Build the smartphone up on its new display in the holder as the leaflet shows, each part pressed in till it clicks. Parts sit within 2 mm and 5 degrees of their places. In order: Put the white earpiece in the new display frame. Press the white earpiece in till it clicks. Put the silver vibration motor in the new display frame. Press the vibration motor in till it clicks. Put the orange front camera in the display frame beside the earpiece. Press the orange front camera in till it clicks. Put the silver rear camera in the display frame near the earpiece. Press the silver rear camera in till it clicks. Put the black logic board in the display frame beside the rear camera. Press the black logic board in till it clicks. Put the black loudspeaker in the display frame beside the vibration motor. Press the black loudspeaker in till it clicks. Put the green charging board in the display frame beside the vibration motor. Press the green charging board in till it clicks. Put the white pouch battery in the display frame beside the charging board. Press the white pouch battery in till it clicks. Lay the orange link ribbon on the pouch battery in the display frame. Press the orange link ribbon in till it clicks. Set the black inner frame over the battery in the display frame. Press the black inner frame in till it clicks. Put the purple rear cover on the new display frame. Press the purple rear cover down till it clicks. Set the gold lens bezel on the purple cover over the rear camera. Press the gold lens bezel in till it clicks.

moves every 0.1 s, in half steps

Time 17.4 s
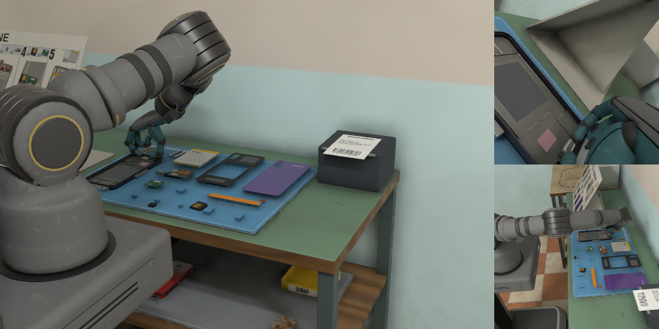C521 R450611548495600502407495536008t515524591i515554592m505537559e486539467

hold
hold
R501494498m500500501
R501488498501502498500
R501486498498512495500
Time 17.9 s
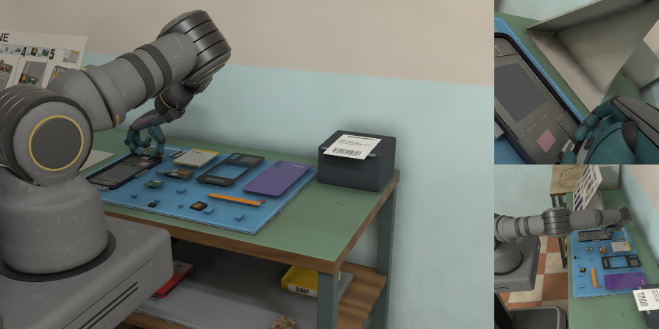C521 R450610548495600502407495537008t515524591i515554592m505537562e486539467

R500490500498520490500
R500494500497518492500
R500496500498510495500
hold
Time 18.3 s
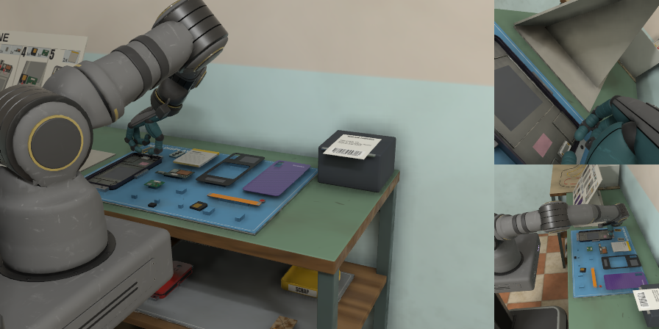C521 R450609548500600501411499545008t515524591i515554592m505537562e485534466

Rt500503500i500497500
Rt500505500i501495500
Ri501495500
Ri501495500
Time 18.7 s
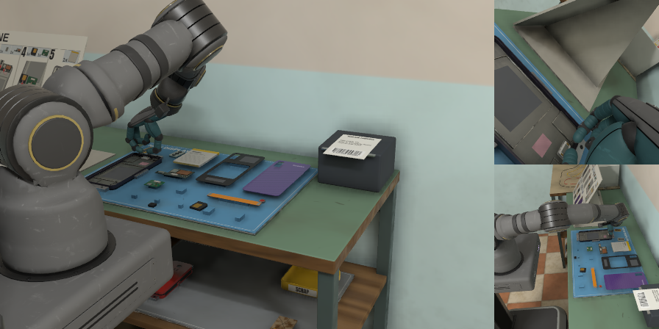C521 R450609548500600501411500545003t515528591i515550592m505537562e485534466

Ri501495500
Rt500502500i500495500
Rt500503500i500495499
Rt500504500
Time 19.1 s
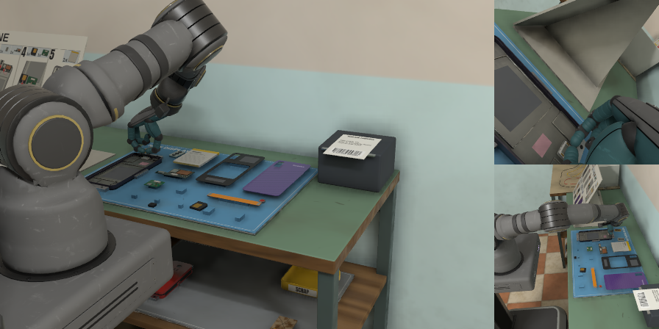C521 R450609548500600501411500545000t515530591i516544592m505537562e485534466

R501500498t500504500
R501506498t500504500
R500512500t500500499
R500518500t500502498i501497498m500500499
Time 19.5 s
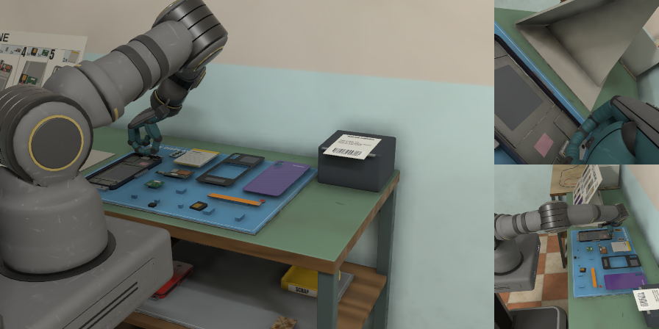C521 R450610547500600501411500545000t515533591i516543592m505537562e485534466

R502518501m500500498
R503516499m500500497
R503514499t500503499i500496499
Rt501507497i501494497m500500497
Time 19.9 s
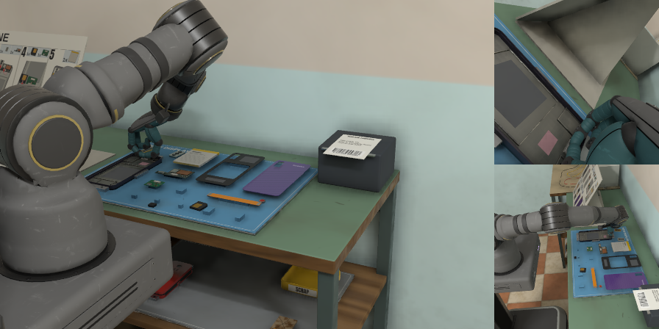C521 R450612548500600501411500545000t515533589i517542590m505537559e485536466

Rt501509496i501492496
Rm500500497
hold
Rm500500497
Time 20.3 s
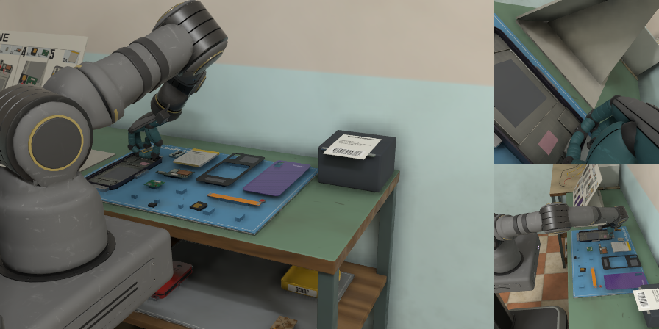C521 R450612548500600501411500546000t515534589i517542590m506537556e485536466

hold
Rm500500498
Rm500501498
hold
R501508498
R501496498
R504482497
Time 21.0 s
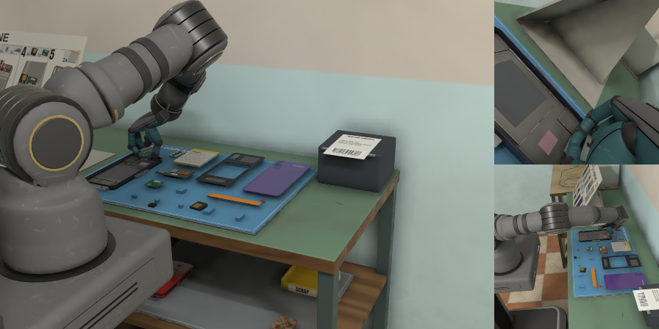C521 R450612548500600501411500546000t515534590i517541590m506538553e485536466

R515470487500502500500t501504497i500497497m500499502
R531462472500504500500t500496500i499506500m500500505
R559466446501506503500t500491501i498513501m500498507
R583472422501508503500t500490502m500500505
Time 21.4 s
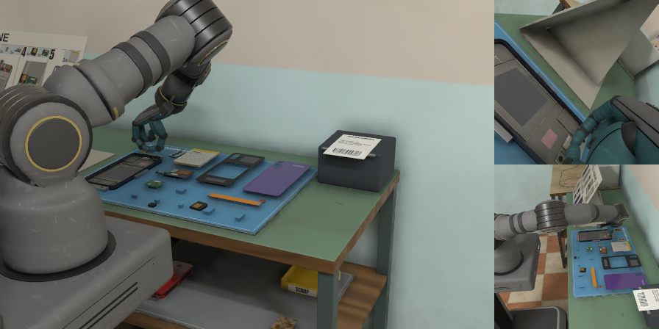C521 R454607544500600501412500547000t515531590i516547591m506537557e488531461

R605480403501512503500t500493501e560470396
R613486396501514503500t500497500m500500503e554476389
R615492392500514504500
R615496392500514504500
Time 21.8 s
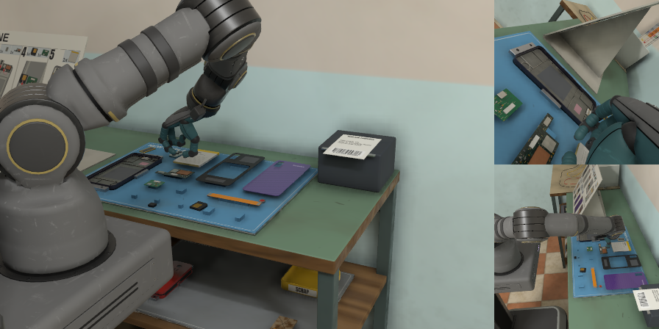C521 R473604526499600502416497554009t514524591i515554592m506536561e497526442

R615500391500514504500
R617502392501514503500
R614506394501512503500
R609508399501512503500
